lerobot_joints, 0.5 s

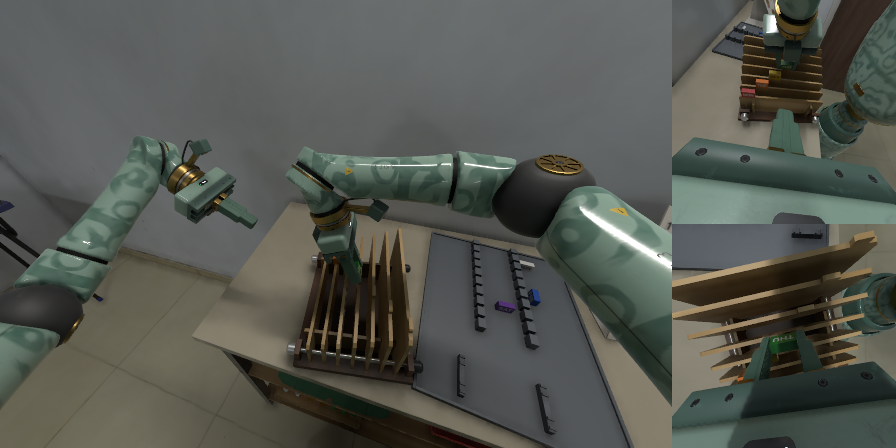R joints 101 4 -97 79 -132 134 -57, 462 -39 938, -18 -35 -92, -98 15 13, 33. L joints 64 33 -30 74 157 -129 -24, 528 175 1009, -27 -82 -50, -95 31 1, 0. Torso joints 278. Base. Head 0 42. Camera 174 0 1320, 74 0 -67, 0 -100 0
{"right_j1.pos": 101.4, "right_j2.pos": 4.1, "right_j3.pos": -97.2, "right_j4.pos": 79.1, "right_j5.pos": -132.0, "right_j6.pos": 134.1, "right_j7.pos": -57.3, "right_grip.pos": 30, "left_j1.pos": 64.3, "left_j2.pos": 33.2, "left_j3.pos": -30.4, "left_j4.pos": 73.9, "left_j5.pos": 157.2, "left_j6.pos": -129.2, "left_j7.pos": -24.0, "left_grip.pos": 0, "t1.pos": 278.5, "forward.pos": 0.0, "left.pos": 0.0, "turn_left.pos": 0.0, "pan.pos": 0.1, "tilt.pos": 42.0}

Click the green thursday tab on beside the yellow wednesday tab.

{"right_j1.pos": 100.2, "right_j2.pos": 8.0, "right_j3.pos": -95.3, "right_j4.pos": 84.8, "right_j5.pos": -132.5, "right_j6.pos": 132.5, "right_j7.pos": -54.3, "right_grip.pos": 21, "left_j1.pos": 64.3, "left_j2.pos": 33.2, "left_j3.pos": -30.4, "left_j4.pos": 74.0, "left_j5.pos": 157.2, "left_j6.pos": -129.2, "left_j7.pos": -24.0, "left_grip.pos": 0, "t1.pos": 278.5, "forward.pos": 0.0, "left.pos": -0.1, "turn_left.pos": 0.0, "pan.pos": 0.1, "tilt.pos": 42.2}
